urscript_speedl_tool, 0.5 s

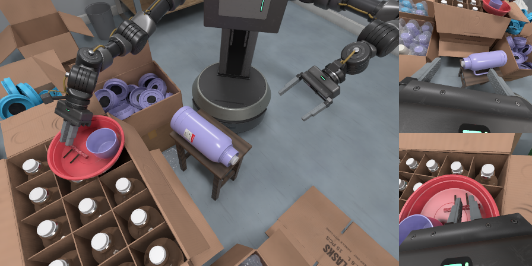R -444 595 379, -38 67 -63, -86 1 52, 17. L 300 526 470, -75 57 -33, -41 0 91, 110. Camera 1277, -1 83 56, 100 1 0

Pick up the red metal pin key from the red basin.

speedl(in_tool([-0.024, -0.002, 0.069, -0.01, 0.00, -0.01]), a=5) # right
rq_move(216) # right
speedl(in_tool([0.000, 0.000, 0.000, 0.00, 0.00, 0.00]), a=5) # left
rq_move(0) # left
